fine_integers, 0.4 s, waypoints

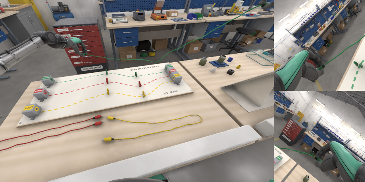R 623 -488 421, 46 22 -86, 79 35 51, 8, tips 15 33 125, 23 55 125, 6 58 125, -10 42 56, -22 41 51. L 736 342 163, 34 -4 -94, -90 26 -34, 8, tips 16 -35 125, 24 -57 125, 7 -58 125, -10 -43 56, -22 -41 51. Base. Head 0 42. Camera 115 0 471, 69 0 -73, 0 -100 0
62284,-48790,42068,15129,23436,6502,781,1503,3332,12450,2329,5453,12535,550,5771,12521,-994,4222,5619,-2163,4074,5095,73561,34176,16281,-17338,22877,-3561,830,1581,-3460,12479,2449,-5744,12508,711,-5834,12471,-1016,-4338,5578,-2175,-4145,5083,0,0,0,6,7392

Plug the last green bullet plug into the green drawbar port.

66867,-48807,35703,14479,23731,6493,0,1767,5782,11517,2170,4478,12174,504,4659,12027,-1006,4246,5610,-2120,4076,5085,73153,35177,10369,-18406,22709,-2548,0,1648,-5666,11674,2237,-5006,12184,554,-4445,11778,-1021,-4309,5565,-2119,-4118,5106,4,18,1,8,7391
